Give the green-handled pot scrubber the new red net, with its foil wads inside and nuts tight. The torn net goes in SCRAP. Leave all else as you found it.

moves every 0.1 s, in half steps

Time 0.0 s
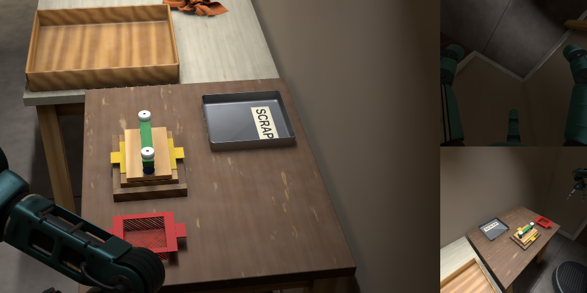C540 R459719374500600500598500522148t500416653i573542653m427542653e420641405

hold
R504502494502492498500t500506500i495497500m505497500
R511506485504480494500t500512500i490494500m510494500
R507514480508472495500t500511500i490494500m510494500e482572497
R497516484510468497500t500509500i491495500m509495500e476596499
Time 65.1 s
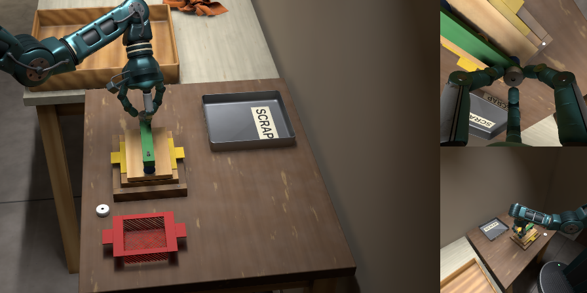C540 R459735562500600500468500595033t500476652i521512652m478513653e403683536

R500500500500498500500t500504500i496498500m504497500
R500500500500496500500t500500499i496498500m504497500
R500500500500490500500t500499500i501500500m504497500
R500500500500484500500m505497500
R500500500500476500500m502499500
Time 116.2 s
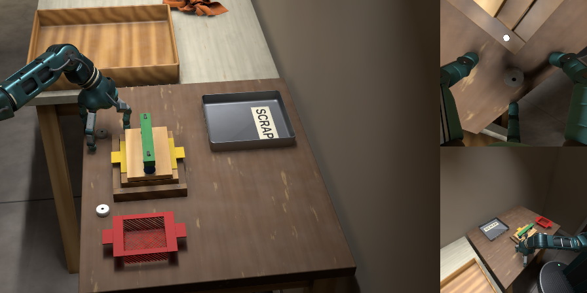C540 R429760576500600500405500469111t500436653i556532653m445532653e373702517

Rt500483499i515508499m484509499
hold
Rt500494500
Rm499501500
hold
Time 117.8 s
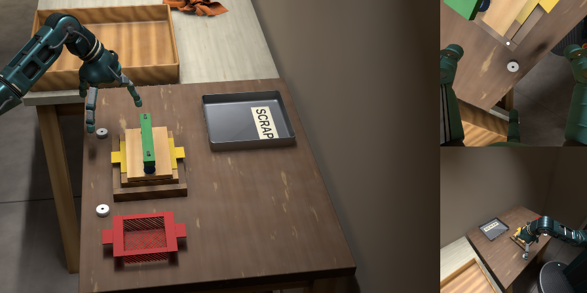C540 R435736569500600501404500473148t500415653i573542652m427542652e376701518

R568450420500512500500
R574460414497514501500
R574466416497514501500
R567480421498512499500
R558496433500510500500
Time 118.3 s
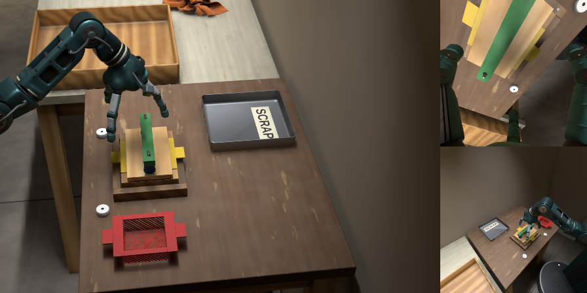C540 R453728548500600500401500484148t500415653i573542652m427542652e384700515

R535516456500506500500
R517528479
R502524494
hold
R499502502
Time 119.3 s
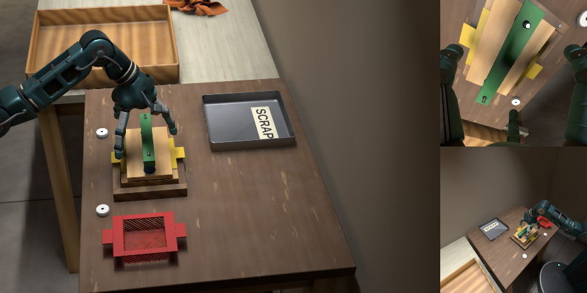C540 R456737544499600500401499486148t500415653i573542652m427542652e384700512

R501560503
R500554500
R500542500
R501530498
R500520500
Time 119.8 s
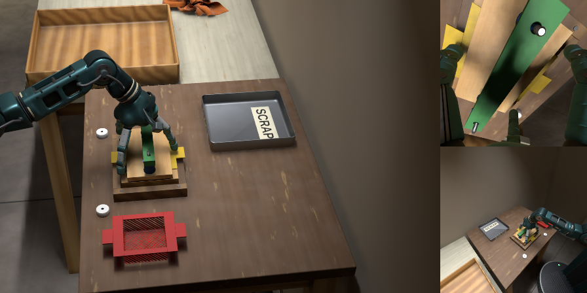C540 R456748544499600500401499486148t500415653i573542652m427542652e382701511

R500512500
hold
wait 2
Rt500505500i495497500m505497500
hold
Rt500505500i495497500m505497500
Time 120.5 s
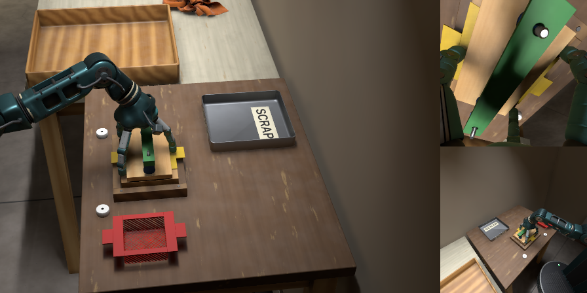C540 R456749544500600500401500486144t500419653i569540652m431540652e382701511

Rt500498500i495497500m504498500
Ri495497500m505497500
Rt500498500i495497500
Ri495497500m504497500
Ri499500500m505497500
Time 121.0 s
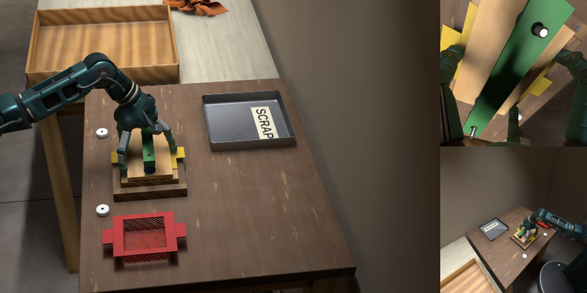C540 R456749544500600500401500486135t500417652i562536652m437536652e382701511

hold
Rm505497500
Rm505497500
Rm505497500
Rm506497500
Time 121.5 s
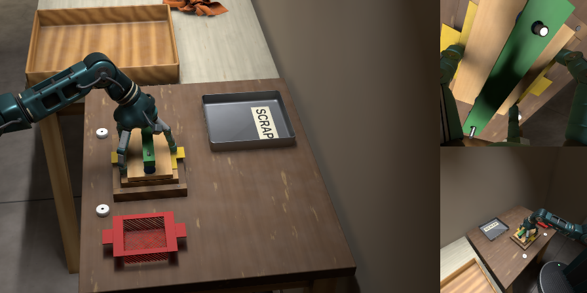C540 R456749544500600500401500486134t500416652i563536652m440535652e381701511

Rt500507501i496498501m505497501
Rt500515503i486492502m514492502
Rt500521503i478487501m523487501
Rt500523504i477487501m527485500
Rt500524504m524486500
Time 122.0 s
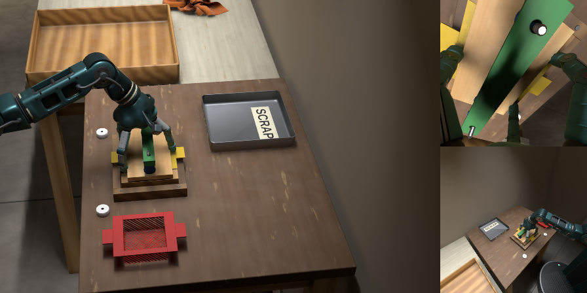C540 R456749544499600500401499486123t500417652i555532653m445531653e381701510

R504496500t500524504i483490500m521487499
R506488500i485491500m519488499
R506482500i486491500m518488499
R506476500i487491500m517487499
R504474500i487490500m517487499
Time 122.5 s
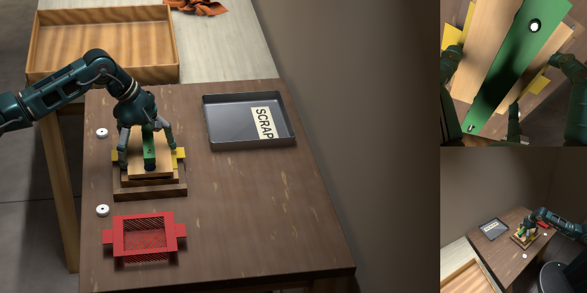C540 R456746544499600500401499486122t500416651i554531654m446531653e382701511

R504472502t500526504i487490500m516486499
R504468502i488489500m516486499
R506464502t500526505i488489500m516485499
R504460500i488488500m515485499
R504458502i488488500m515484499
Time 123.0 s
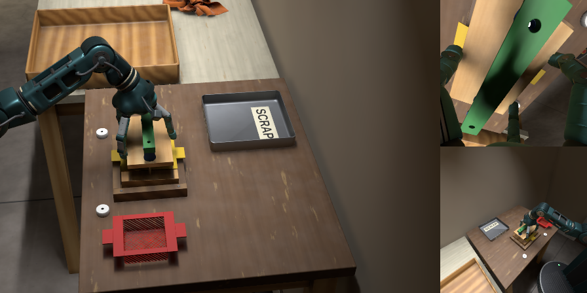C540 R456738544499600500401499486122t500416651i554531654m447531653e383701511

R502458501i489488500m514483499
R502458501i489487500m514483499
R502464501t499527505i490487500m514482499
R504470502i490487500m513482499
R502480501t500525505i482490500m520488499
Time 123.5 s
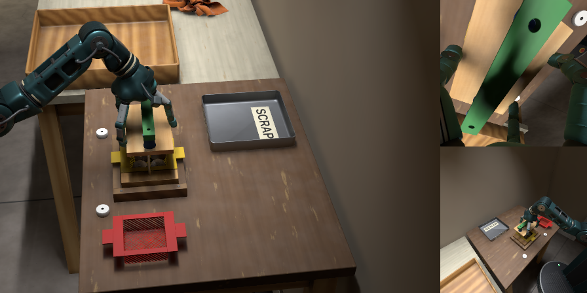C540 R456730544500600500401500486121t500416651i554531654m447531653e386700513

hold
hold
Ri485491500m516491499
hold
R500498500
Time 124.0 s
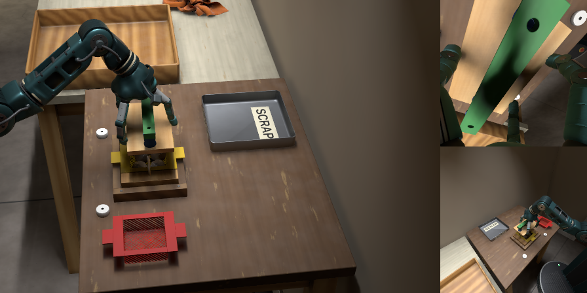C540 R456729544500600500401500486119t500414650i551529654m450529653e386699513

Ri487491499m515490499
Ri487491499m515490499
R498498504i488491499m515490499
R496498516499496497500i488491499m514489499
R493498532499492497500i488490499m514489499
R493498549501490498500i489490500m514489499
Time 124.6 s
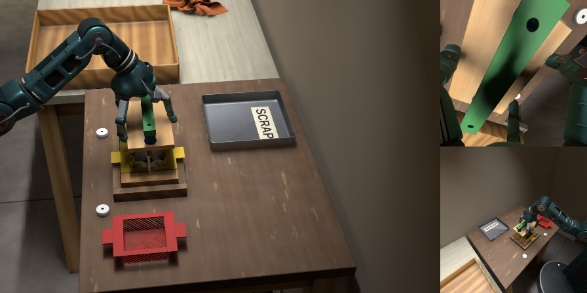C540 R456729547500600500401500483118t500414650i551529654m450529653e386699514

R491498563500488500500i489490500m514489499
R487500579500484500500i489489500m514488499
R483500588500482500500i489489499m513488499
R484498593500480500500t500527505i489489499m513488499
R484500593500480500500i490488499m513488499
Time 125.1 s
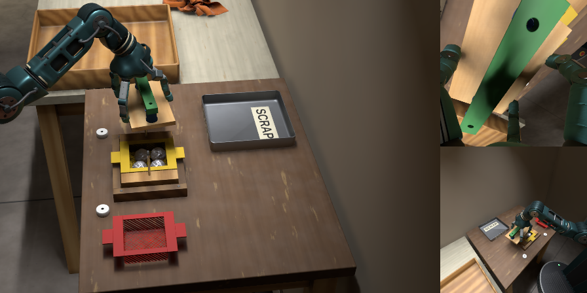C540 R453729567500600499405500470118t500414650i551529654m450529653e388696523

R484508591503482499500i490488500m513487499
R486518583503484499500i490488500m513487499
R487528573500488500500t500528506i490488500m513487499
R489540563500490500500i490487500m512486499
R491550555503492499500i491487500m512486499
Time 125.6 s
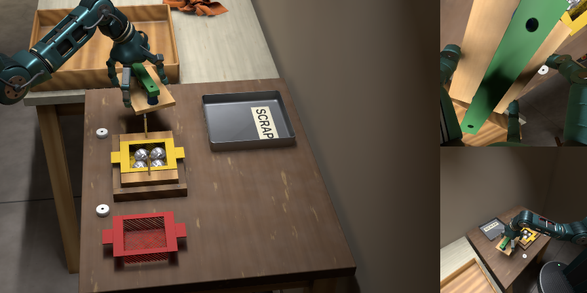C540 R449735588500600499409500458118t500414650i550529654m450529653e390692533

R494554547503494499500i491487500m512486499
R494556541503494499500i491487500m512486499
R494556534i492487500m511486499
R495556522501498498500i492487500m511486499
R497552512500498500500i492487499m511486499
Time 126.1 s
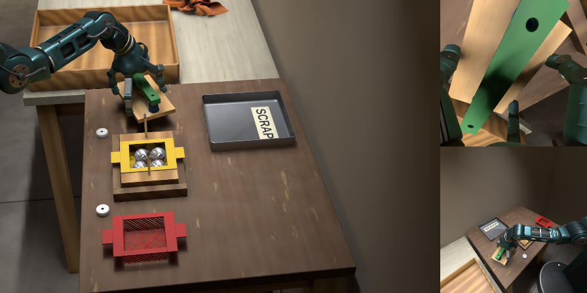C540 R448750598500600500411500454118t500414650i551529654m450529653e391689538

R498546504i492487499m511486499
R500540500i492487499m510486499
R501528498i493487500m510485499
R501518498i493487500m510485499
R500512500i493486500m510485499
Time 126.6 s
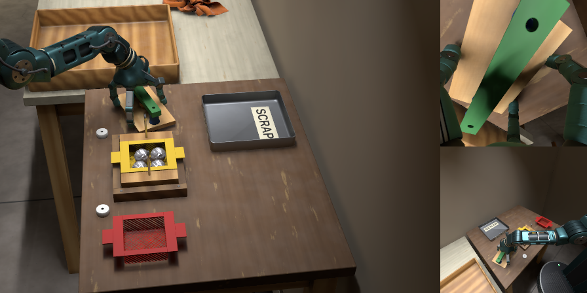C540 R448759598500600500412500453118t500414650i551529654m450529653e392687540

R500510500i493486500m510485499
R500504500501500498500i493486500m509485499
Ri494486499m509485499
Ri494486499m509485499
Ri494486500m509485500
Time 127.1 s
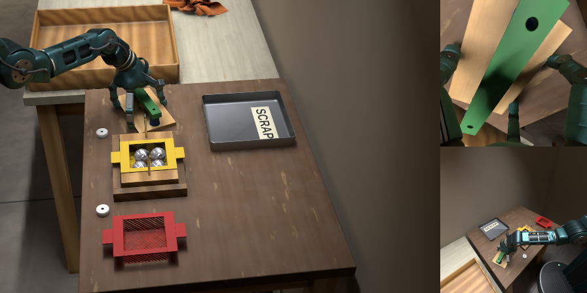C540 R448760598500600500412500453118t500414650i551529653m450529653e392687540

Rt500517504i495493500m506493500
R500504500t500503501i499499500m501498500
Rt500499500i501500500m499500500
Rt500499500i502501500m499501500
Rt500499500m498501500
Rt500499500i503502500m497502500
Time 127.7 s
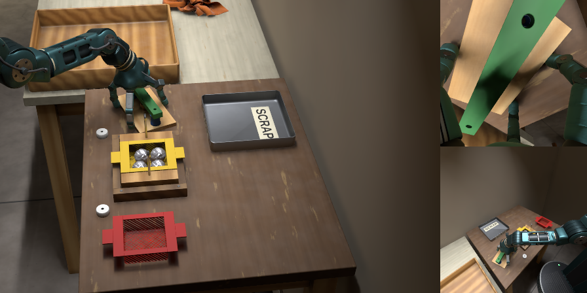C540 R448760598501600500412500453122t500411649i551530653m449530653e392687540

R501502498t500499501i512507500m489506500
Rt500500502i521512499m479512499
Rt500503502i526515496m478513498
Rt500504502i515509497m483510497
Rt500505502i503502500m496502500
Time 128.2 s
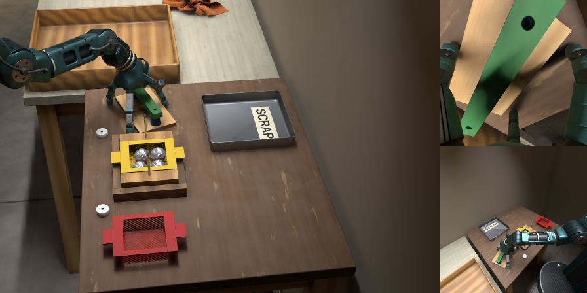C540 R448761598501600500412501453148t500411651i575543652m426542652e392687540

Rt500505502i497498501m502499501
Rt500505501i496498501m504498501
R502500501t500505501
hold
R504500502
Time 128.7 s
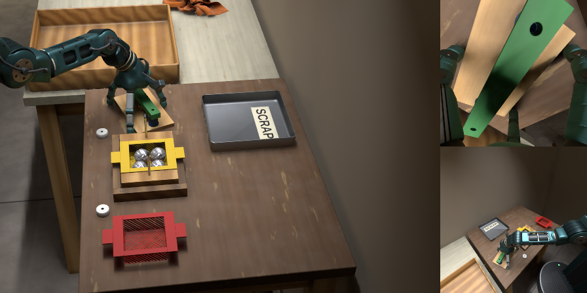C540 R448761598501600500412501453148t500417653i573542652m427542652e392687540

R503500503
Rt500499500
R502494501t500498499
R500486500
R500478500
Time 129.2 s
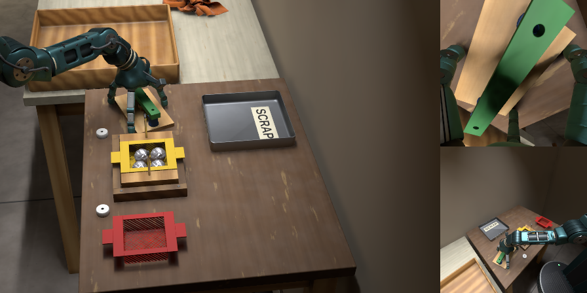C540 R449760599501600500412501453148t500417652i573542652m427542652e392687540

R500474500t500499500
R500468500
R500460500
R500450500
R500442500
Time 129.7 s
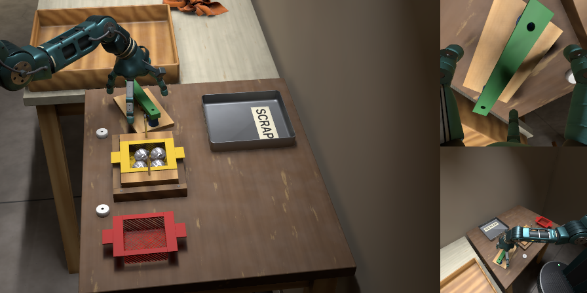C540 R449750599501600500412501453148t500416652i573542652m427542652e391688539

R499446502
R500470500
hold
R500500500
hold
